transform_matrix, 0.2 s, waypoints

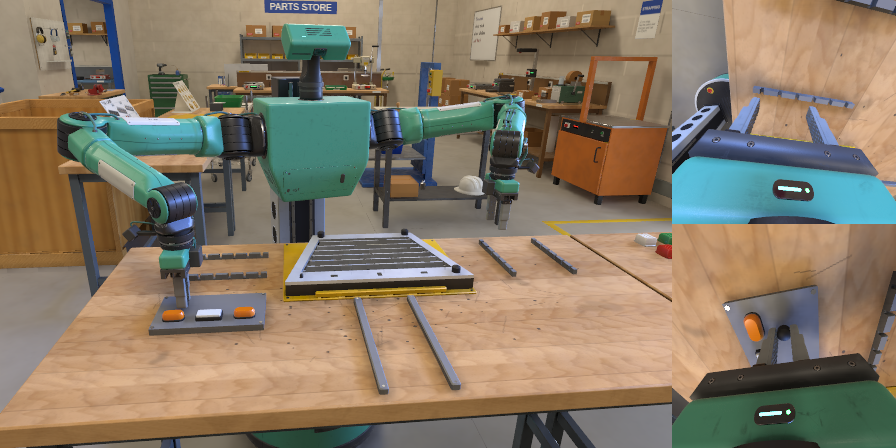R 546 -440 30, 0 0 -100, -97 26 0, 19. L 491 388 88, 0 0 -100, 97 -26 0, 70. Base. Camera 1454 -451 509, -88 34 -34, 35 94 1
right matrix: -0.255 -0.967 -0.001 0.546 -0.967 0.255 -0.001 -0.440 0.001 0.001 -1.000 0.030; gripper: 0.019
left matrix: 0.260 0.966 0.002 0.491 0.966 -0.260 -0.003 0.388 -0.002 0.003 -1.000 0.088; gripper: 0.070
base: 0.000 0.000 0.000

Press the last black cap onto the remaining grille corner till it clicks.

right matrix: -0.255 -0.967 0.001 0.545 -0.967 0.255 -0.002 -0.432 0.001 -0.001 -1.000 0.063; gripper: 0.008
left matrix: 0.260 0.966 0.003 0.490 0.966 -0.260 -0.004 0.388 -0.003 0.004 -1.000 0.088
